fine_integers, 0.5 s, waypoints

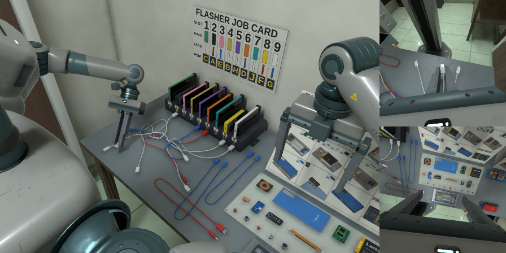R 490 -325 288, 0 0 -100, 0 -100 0, 128. L 424 308 51, -63 -21 -75, -32 95 0, 15. Base. Camera 12 -391 756, 59 50 -64, 64 -77 -1
48970,-32474,28765,-31405,-5,30,12800,42359,30801,5122,3913,-23877,1441,1474,0,0,0

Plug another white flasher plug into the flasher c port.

48970,-32476,28749,-31408,-3,16,12800,44520,28724,7983,11435,-21817,4329,0,16,0,-5
